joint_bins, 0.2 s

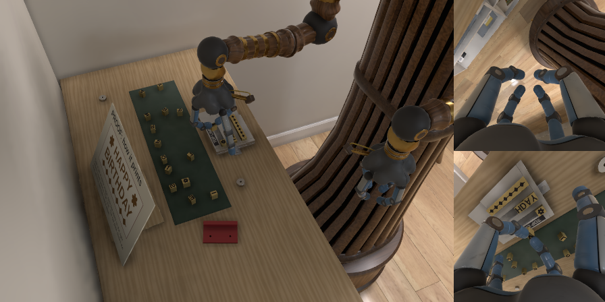R joints -21 -4 9 112 0 -107 7, 492 -167 889, 1 -1 -100, 100 8 1, 11, tips 0 -15 163, 116 0 177, 0 15 164, -116 0 177. L joints -5 -50 1 137 1 -87 94, 177 240 874, 0 0 -100, -1 -100 0, 34, tips 0 27 179, 27 0 179, 0 -27 178, -27 0 179. Torso joints 558. Base. Camera 826 639 1844, -27 -57 -78, -91 42 0

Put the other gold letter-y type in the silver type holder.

126 123 121 125 130 136 161 0 128 128 128 128 128 128 128 128 128 128 128 128 128 128 128 128 128 128 128 45 128 128 128 128 128 128 128 128 128 128 128 128 128 128 128 128
